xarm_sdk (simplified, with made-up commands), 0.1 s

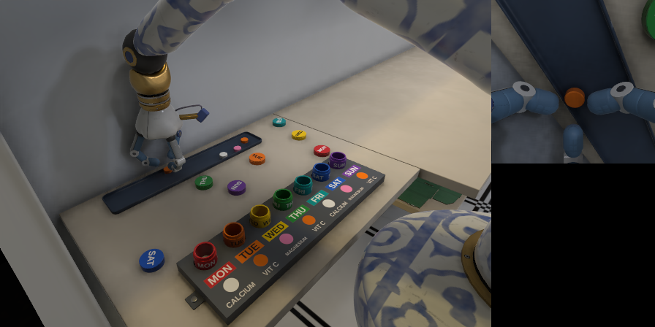R 676 101 25, 11 -1 -99, -49 87 -6, 28, tips 0 -22 132, 19 11 132, -19 11 132. Base. Camera 132 347 395, 62 -55 -56, -69 -72 -5
arm.set_servo_cartesian([676.3, 101.4, 25.3, -176.4, 5.1, -150.2])
arm.set_gripper_position(169)
arm.move_thumb(0.0, -22.2, 132.2)
arm.move_index(19.1, 11.0, 132.3)
arm.move_middle(-19.1, 11.2, 132.3)
base.move(0.0, 0.0, 0.0)

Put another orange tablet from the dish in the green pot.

arm.set_servo_cartesian([676.4, 101.5, 11.0, -176.4, 5.1, -150.2])
arm.set_gripper_position(150)
arm.move_thumb(0.0, -19.2, 132.2)
arm.move_index(17.1, 10.0, 132.3)
arm.move_middle(-17.1, 10.2, 132.3)
base.move(-0.1, -0.2, 0.0)
